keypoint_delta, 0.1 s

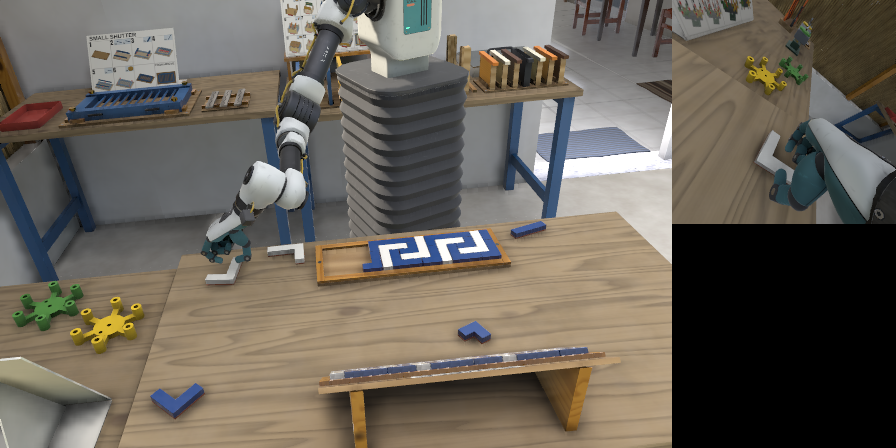R -294 679 974, 1 100 0, -100 1 6, 16, tips 17 25 106, 17 69 107, 7 44 74, -10 40 66, -21 39 60. Base. Camera 1536, -4 52 85, 100 8 0

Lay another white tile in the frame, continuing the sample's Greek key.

R500502498503500500495500501t500499501i500500500m500500500r500500499l499500499 B500500500
